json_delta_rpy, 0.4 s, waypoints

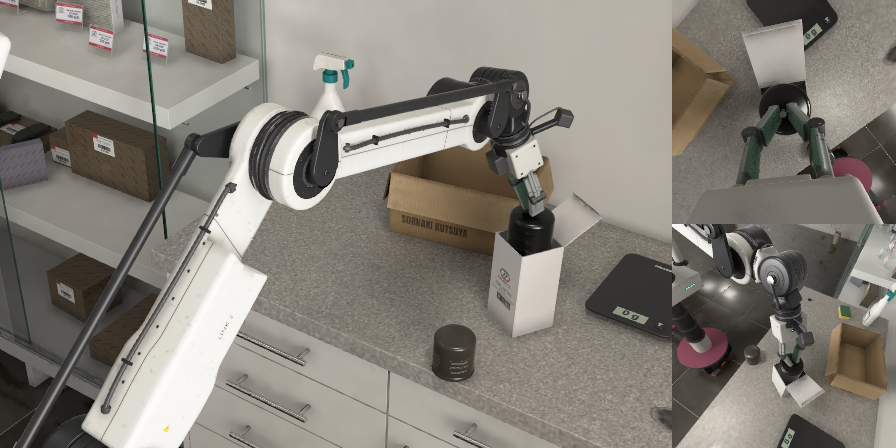R 937 -110 245, 31 -19 -93, -52 -86 0, 10. Camera -578 -754 1247, 69 48 -54, 57 -82 0

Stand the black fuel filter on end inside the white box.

{"arm": {"position": {"x": 0.3, "y": -0.1, "z": -57.2}, "rotation": {"roll": 0.0, "pitch": 0.1, "yaw": 0.0}, "grip": 0.00}}
